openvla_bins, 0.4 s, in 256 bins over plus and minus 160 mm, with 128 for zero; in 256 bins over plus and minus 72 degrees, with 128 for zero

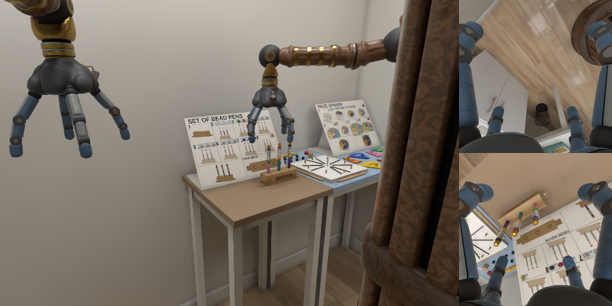R 153 -73 1010, 3 96 28, -68 -19 71, 170, tips 0 -95 179, 95 0 179, 0 95 179, -96 0 180. L -355 -28 604, 3 96 28, 79 -19 59, 195, tips 0 110 179, 110 0 179, 0 -110 179, -110 0 179. Base. Camera 1225, -2 -96 -28

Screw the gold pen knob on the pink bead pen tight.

128 128 128 128 128 128 188 128 134 128 115 128 128 128 116 128 140 128 128 128 128 128 128 128 128 255 128 128 128 128 128 128 128 128 128 128 128 128 128 128 128
